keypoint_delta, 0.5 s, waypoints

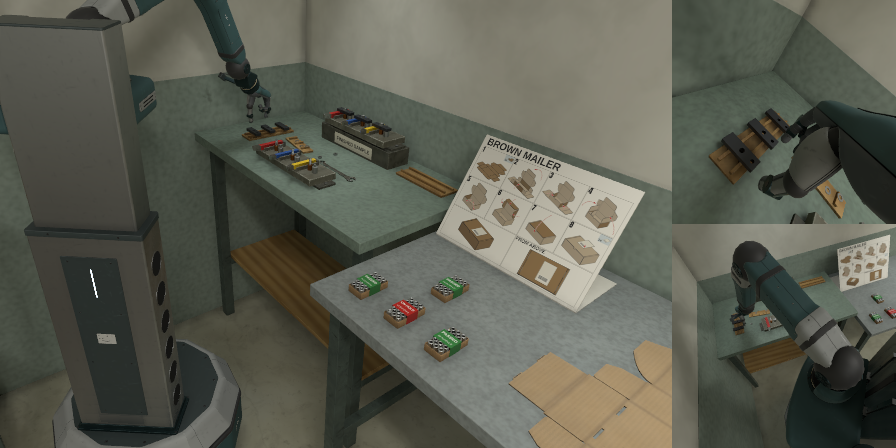R -248 594 1784, -9 99 12, 64 -3 76, 36, tips 15 12 124, 15 82 125, 6 44 74. Base. Camera 1536, 2 50 87, 100 -4 0

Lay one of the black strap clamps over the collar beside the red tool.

R478528536496499503494499504t500500500i500500500m500500500 B500500500
